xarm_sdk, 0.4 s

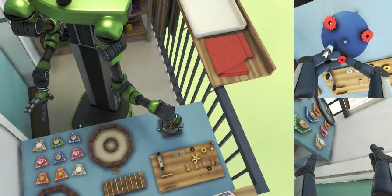R 392 -168 153, 99 7 -15, 16 -26 95, 126, tips 0 -75 146, 12 74 147, -12 74 147. L 225 612 101, 0 -1 -100, -16 99 -1, 8, tips 0 13 128, 12 -14 131, -12 -11 130. Base. Camera 851 584 1674, -44 -9 -89, -27 96 3
right.set_servo_cartesian([391.6, -168.4, 153.2, 98.7, -15.2, 91.6])
right.set_gripper_position(850)
right.move_thumb(0.0, -74.9, 145.6)
right.move_index(11.5, 73.7, 146.7)
right.move_middle(-11.5, 73.7, 146.7)
left.set_servo_cartesian([224.7, 611.5, 100.5, -179.5, -0.1, -170.6])
left.set_gripper_position(57)
left.move_thumb(0.0, 13.1, 128.4)
left.move_index(11.5, -13.9, 130.6)
left.move_middle(-11.5, -10.9, 130.3)
base.move(0.0, 0.0, 0.0)

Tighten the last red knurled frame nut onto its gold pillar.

right.set_servo_cartesian([391.5, -168.9, 153.1, 98.7, -15.3, 91.6])
right.move_thumb(0.0, -74.8, 145.6)
right.move_index(11.5, 73.6, 146.8)
right.move_middle(-11.5, 73.6, 146.8)
left.set_servo_cartesian([222.9, 610.8, 101.3, -180.2, -0.2, -173.9])
left.set_gripper_position(0)
left.move_thumb(0.0, -2.8, 118.5)
left.move_index(11.5, 2.5, 121.1)
left.move_middle(-11.5, 0.8, 122.0)
base.move(-0.1, 0.0, 0.0)
